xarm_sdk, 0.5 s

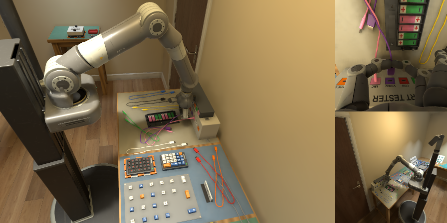R 632 46 864, 1 7 -100, 18 98 7, 0, tips 0 -10 158, 30 115 164, 0 10 160, -30 116 165. Base. Camera 150 -727 1716, 33 66 -68, 92 -39 7
arm.set_servo_cartesian([631.5, 46.1, 864.0, 175.8, -0.1, 169.5])
arm.set_gripper_position(0)
arm.move_thumb(0.0, -10.1, 157.7)
arm.move_index(30.3, 115.4, 164.4)
arm.move_middle(0.0, 10.3, 159.9)
arm.move_ring(-30.3, 115.5, 164.6)
base.move(0.0, 0.0, 0.0)

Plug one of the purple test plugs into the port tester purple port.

arm.set_servo_cartesian([637.1, 43.5, 864.9, 178.2, 0.8, 169.0])
arm.set_gripper_position(3)
arm.move_thumb(0.0, -7.9, 156.4)
arm.move_index(30.3, 114.4, 165.4)
arm.move_middle(0.0, 6.4, 157.6)
arm.move_ring(-30.3, 114.7, 164.6)
base.move(0.1, 0.0, 0.0)
